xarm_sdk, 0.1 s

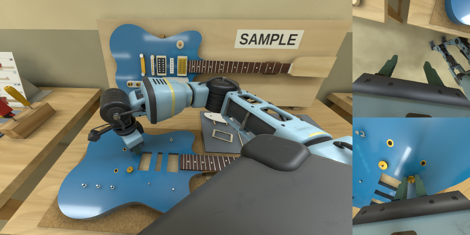R 465 -35 904, -1 0 -100, 99 14 -1, 20. L 354 400 1031, 0 0 -100, -59 -81 0, 70. Base. Head -32 45. Camera 187 -43 1303, 60 -37 -71, -53 -85 0
right.set_servo_cartesian([464.5, -35.4, 903.6, -179.7, -0.2, 98.2])
right.set_gripper_position(156)
left.set_servo_cartesian([354.1, 399.6, 1031.3, -179.9, 0.3, -36.3])
left.set_gripper_position(537)
base.move(0.0, 0.0, 0.0)
head.move(-31.9, 45.0)

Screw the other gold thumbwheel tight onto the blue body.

right.set_servo_cartesian([465.2, -35.0, 903.6, -179.7, -0.2, 95.5])
right.set_gripper_position(3)
left.set_servo_cartesian([354.5, 399.6, 1031.5, -179.9, 0.3, -36.3])
left.set_gripper_position(534)
base.move(0.1, 0.0, 0.0)
head.move(-31.8, 45.0)
